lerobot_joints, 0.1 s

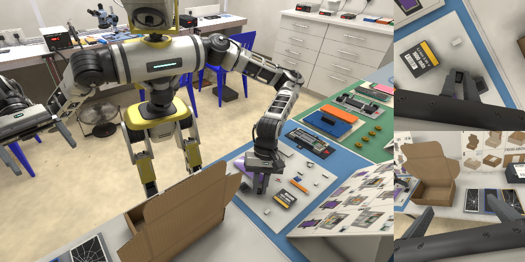R joints -30 35 73 143 -82 84 -20, 288 -358 250, 78 36 -52, 45 -89 5, 110. L joints 60 50 -76 110 -120 70 28, 459 173 29, 28 -17 -94, -51 -86 0, 16. Torso joints 373. Base. Camera 766 -195 609, -71 33 -62, 42 91 0
{"right_j1.pos": -30.2, "right_j2.pos": 34.7, "right_j3.pos": 73.5, "right_j4.pos": 143.1, "right_j5.pos": -82.3, "right_j6.pos": 84.5, "right_j7.pos": -20.3, "right_grip.pos": 100, "left_j1.pos": 59.6, "left_j2.pos": 50.4, "left_j3.pos": -75.8, "left_j4.pos": 109.5, "left_j5.pos": -120.0, "left_j6.pos": 70.1, "left_j7.pos": 28.5, "left_grip.pos": 15, "t1.pos": 372.6, "forward.pos": 0.0, "left.pos": 0.0, "turn_left.pos": 0.0}

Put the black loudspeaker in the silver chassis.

{"right_j1.pos": -30.2, "right_j2.pos": 34.7, "right_j3.pos": 73.5, "right_j4.pos": 143.1, "right_j5.pos": -82.2, "right_j6.pos": 84.5, "right_j7.pos": -20.3, "right_grip.pos": 100, "left_j1.pos": 60.5, "left_j2.pos": 55.3, "left_j3.pos": -74.0, "left_j4.pos": 113.8, "left_j5.pos": -117.7, "left_j6.pos": 71.7, "left_j7.pos": 29.5, "left_grip.pos": 13, "t1.pos": 372.7, "forward.pos": 0.0, "left.pos": 0.0, "turn_left.pos": 0.0}
